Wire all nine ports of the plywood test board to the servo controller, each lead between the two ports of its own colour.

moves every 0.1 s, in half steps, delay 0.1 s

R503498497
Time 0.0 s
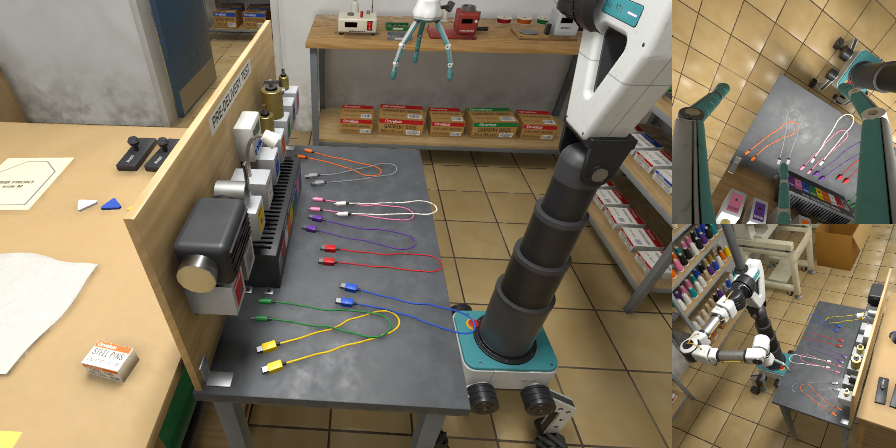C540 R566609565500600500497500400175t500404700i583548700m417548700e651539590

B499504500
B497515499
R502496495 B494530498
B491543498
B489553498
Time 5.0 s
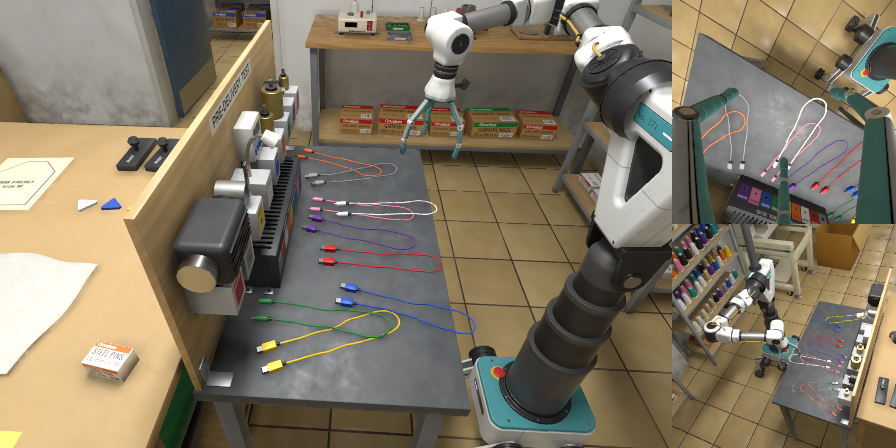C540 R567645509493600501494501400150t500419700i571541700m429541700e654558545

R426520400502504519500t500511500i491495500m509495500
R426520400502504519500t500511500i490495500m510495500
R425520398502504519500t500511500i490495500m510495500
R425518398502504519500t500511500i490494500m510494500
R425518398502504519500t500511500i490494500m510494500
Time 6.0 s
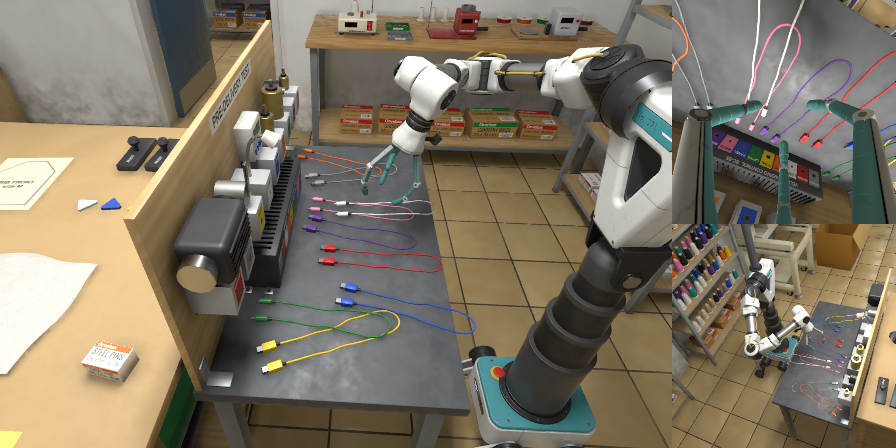C540 R530654466466594505487501401075t500457700i538522700m462522700e606602535

R426520400502504519500t500512500i489494500m511494500
R426520400502504519500t500513500i489494500m511494500
R426522400503504521500t500506500i491495500m505497500
R426522400503502521500t500504500m505497500
R428524403502502519500t500506498i495497498m506496498
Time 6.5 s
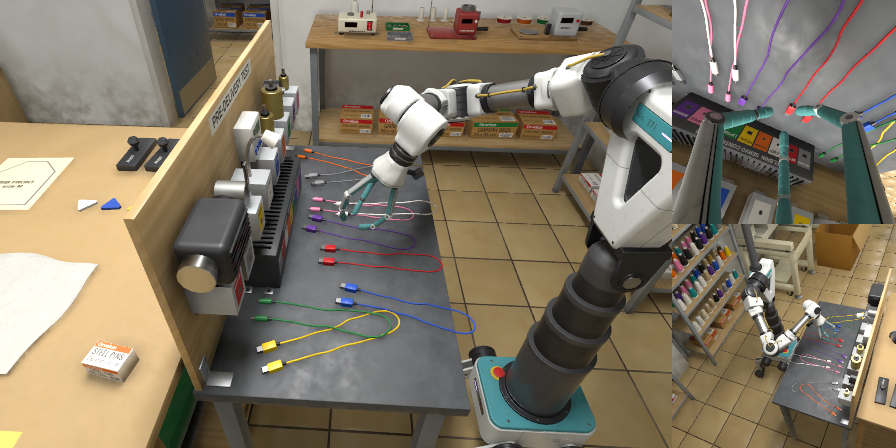C540 R512659444453588508484501401040t500474700i522513700m476514700e587614517

R434526411501504517500t500515495i484491494m518489494e451526426
R452534434502504514500t500499500i500500501m501500500
R473538460501502513500i505503502m495503502
R490528483
R499512494
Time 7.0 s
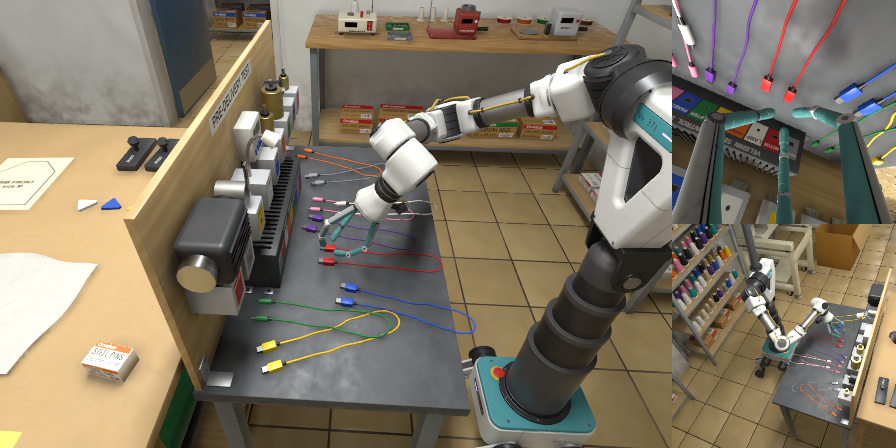C540 R500666429444582511482500402032t500477699i519511699m481511699e577621501

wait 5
R503496497
hold
hold
hold
R503518501502490499500
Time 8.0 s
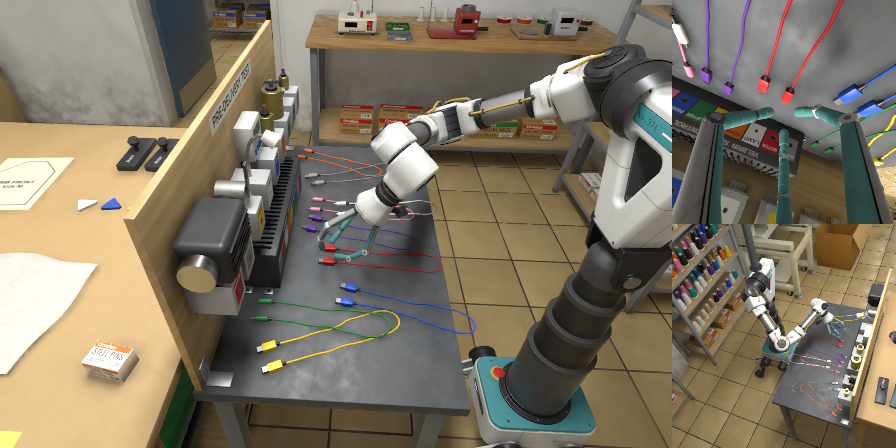C540 R500667428444582510482500402035t500476699i520512699m480512699e577622501

R502538504502482499500
R502552505500482500500
R502548504500488500500
R503544501
R502538499
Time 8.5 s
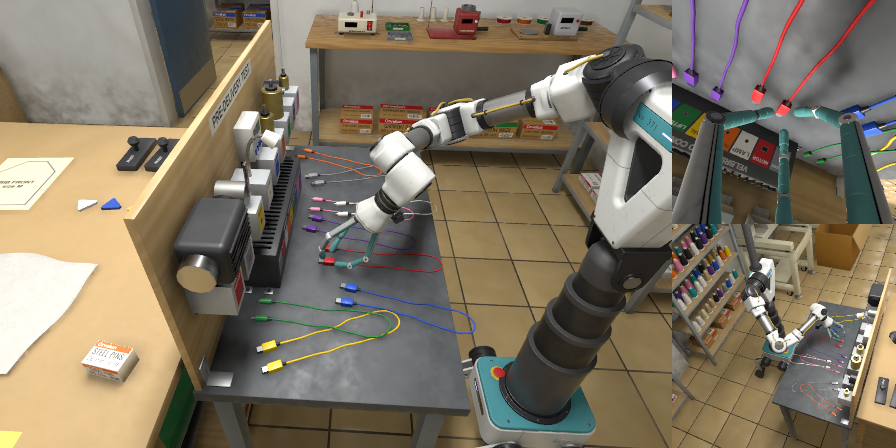C540 R500676429443582505492500400035t500476699i520512699m480512699e581624504

R502526499500498500500
hold
Ri507501503
Rt500502500i505500503m502499500
Rt500504500i502498503m504498500
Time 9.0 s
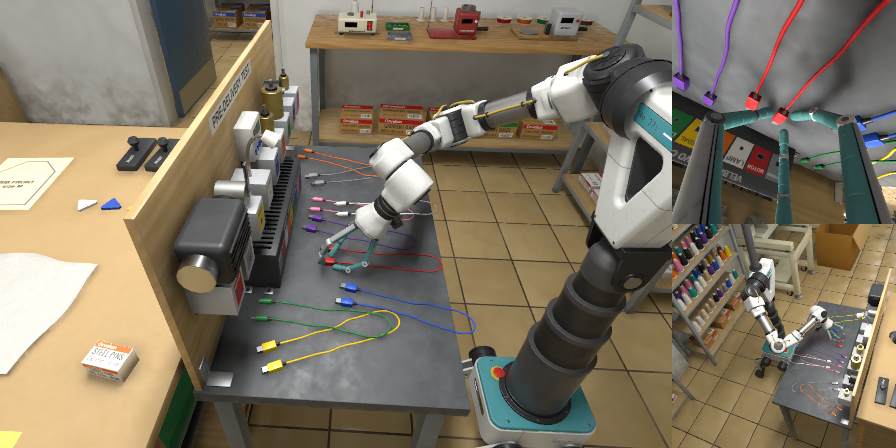C540 R500679429443582504493500400030t500476699i513510697m480512699e583625505

Rt500504500
Rt500504500i501498502m504498500
Rt500504500i501498502m504498500
R502502499t500499500i505500502m503498500
Rm503498500
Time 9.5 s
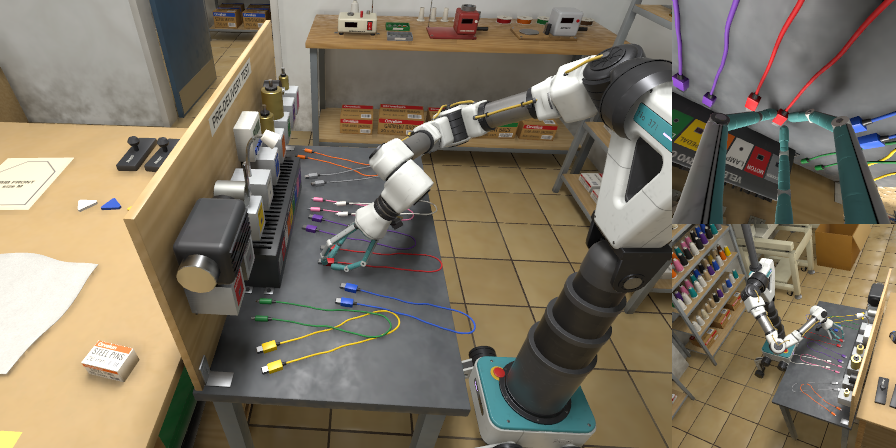C540 R500680429443582504493500400019t500481700i509508698m487508699e583626505

Rm503498500
Rm503498500
Rm503498500
Rm504498500
Rt500505499i498496500m505497498
Rt500515495i487490494m516490492
Rt500523491i476484488m526484486
Rt500524491i476484487m526482486
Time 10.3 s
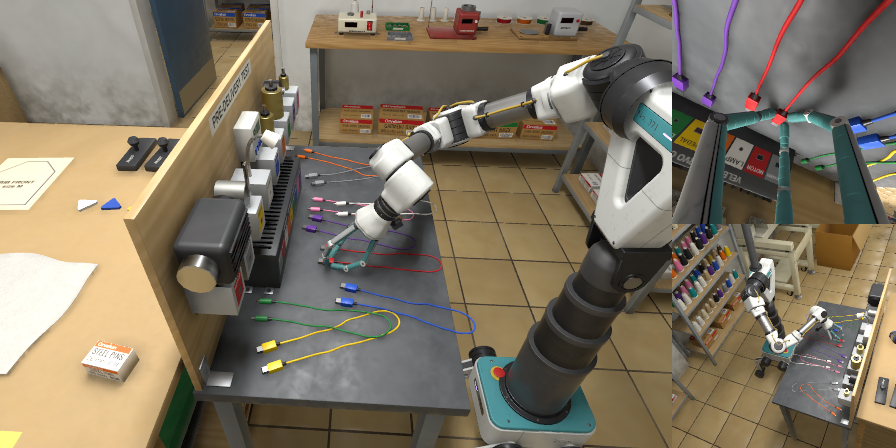C540 R500680429443582504493500400012t500481699i506506698m493506698e583626505

Ri480484489m523482488
Rt500516495i489488494m514486493
Rt500515495m513486493
Rt500518494i486487492m515484491
Rt500521493i483485491m518482490
R502496499t500523492i480483489m521480488
R501480497t500521493i484485491m518481490
R498462496t500516495i490488494m512484493
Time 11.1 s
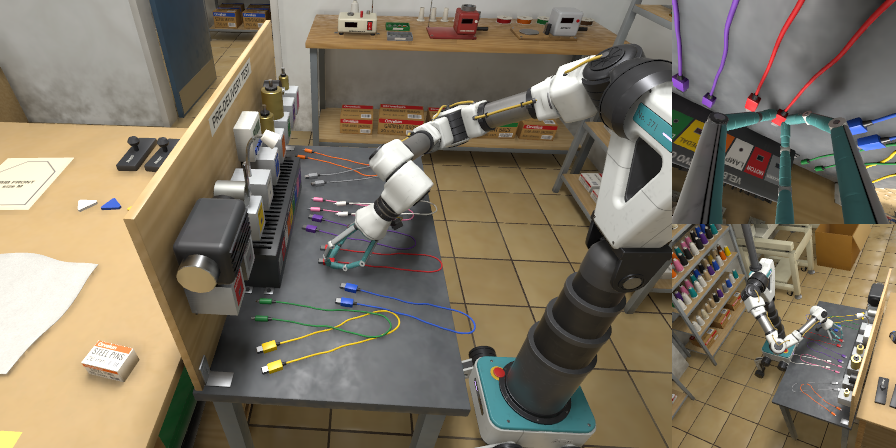C540 R500680429443582504493500400009t500482698i503506696m495506697e583626504

R488444492m511484493e480476500
R478438490e473474494
R462442484t500518494e467476484
R450454481499502503500e465482476
R451480485
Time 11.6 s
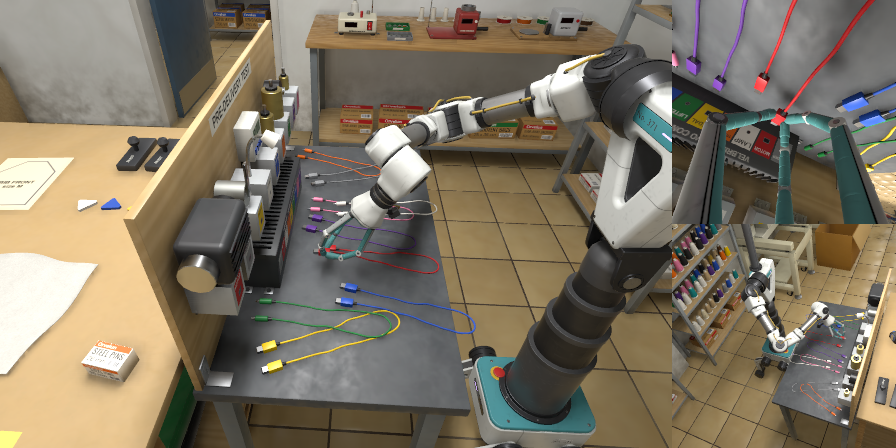C540 R496670428443582504493500400009t500481698i504505696m495505698e578622503

R462506493m510484493
R479512498
hold
R499500498t500519494i491489495
hold
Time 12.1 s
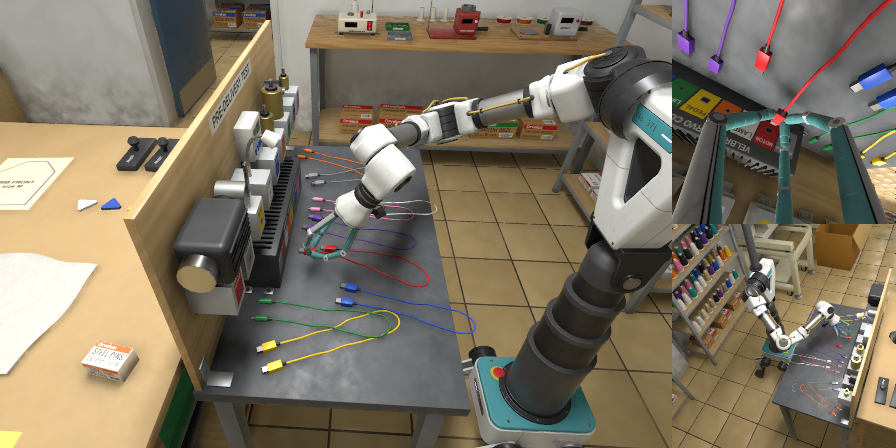C540 R488669426443582504492500400009t500480698i504505696m494504698e575621499

hold
R488498499502498499500m509483494
R475498498504498498500
R468498497505498498500
R470498496
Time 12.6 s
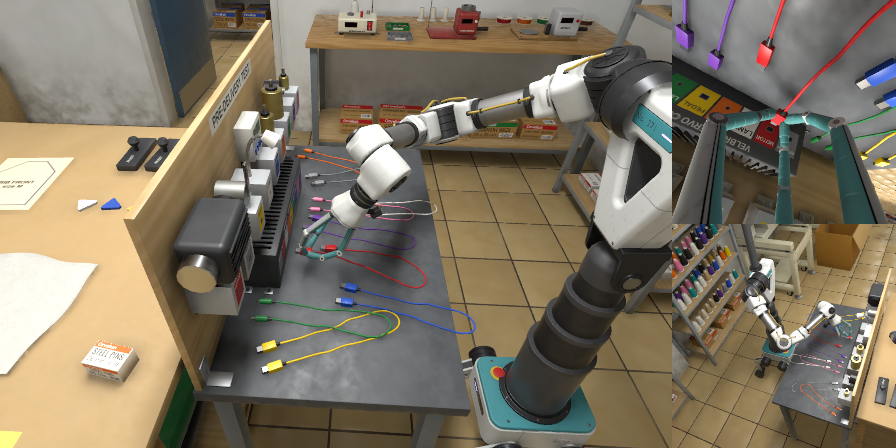C540 R485669426443582505493501400009t500480698i504505697m494504698e574620499

R473496499t500520493i492489495
R476496500
R476496500
R478498499
hold
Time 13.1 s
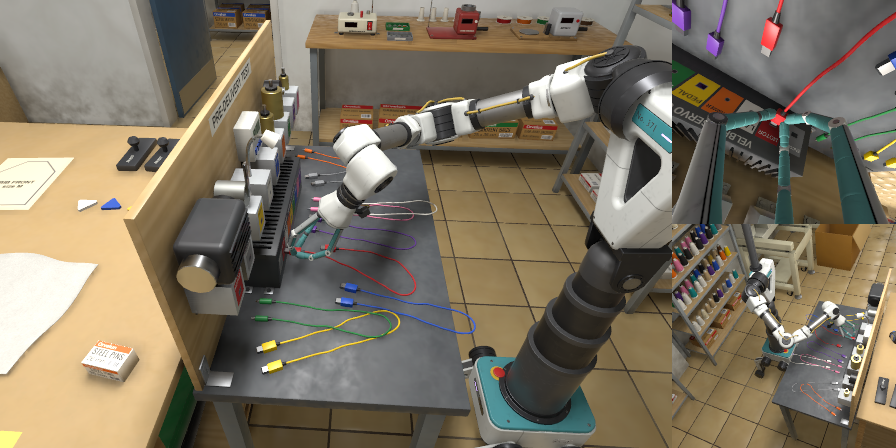C540 R479669426444582506493502400009t500481698i504505697m494504698e571619495

Ri493488495
R497498499t500522492i490486494m511480492
Rt500525491i487485492m514479490
Ri484484490m516477488
Rt500532487i480481488m520475486
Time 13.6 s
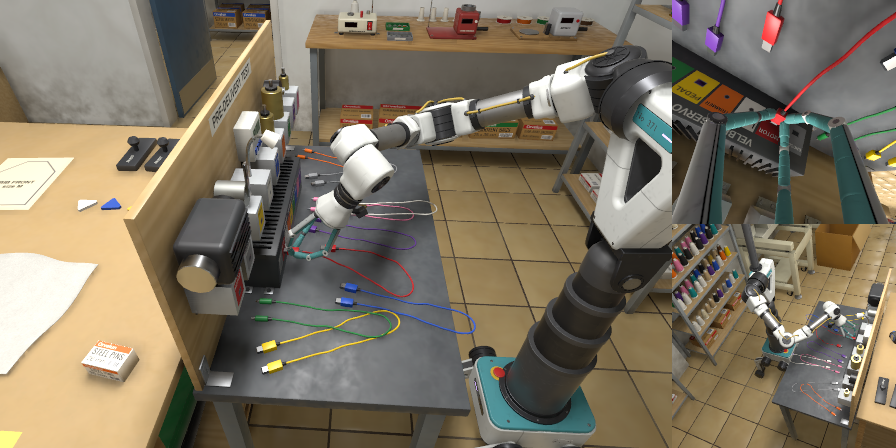C540 R478669426444582506493502400009t500480698i504504696m495504698e570619495

R492500501t500534486i478480486m523474484
R487500501t500531488i478480486m523473484
R485498500
R483498501
R483498501t500532487m522472484
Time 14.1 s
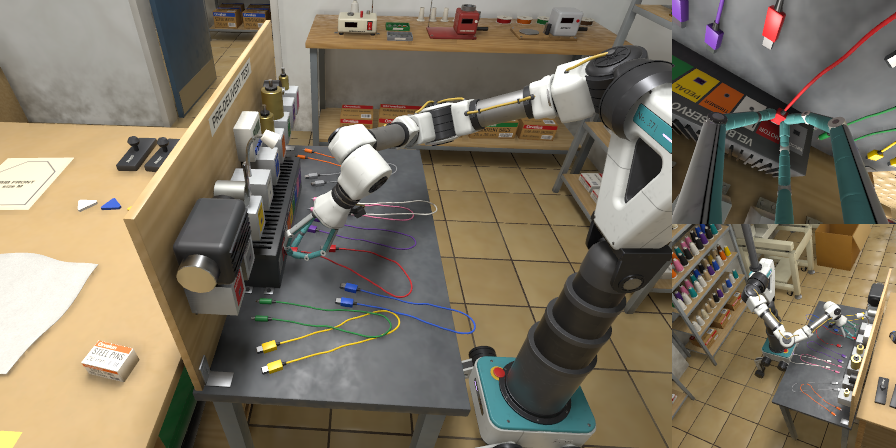C540 R477669426444582506493502400008t500480698i503504696m496504697e570619494

hold
hold
hold
R504498498i479480486m520472484
R514498498
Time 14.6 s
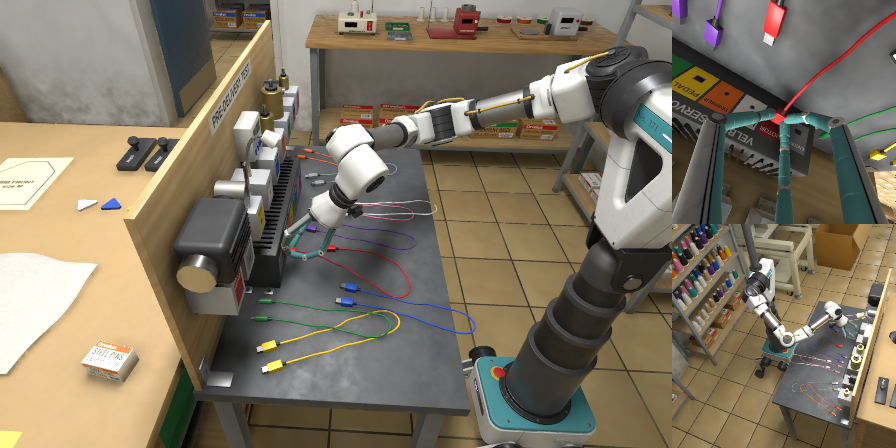C540 R476669426444583506493502400008t500480698i504504696m496504697e570619493

R516498497
Rt500529489i484483490m517473487
Rt500531488i483481489m520472485
Rt500532487i482480487m522471483
Ri482480488
R504496498500500500500
hold
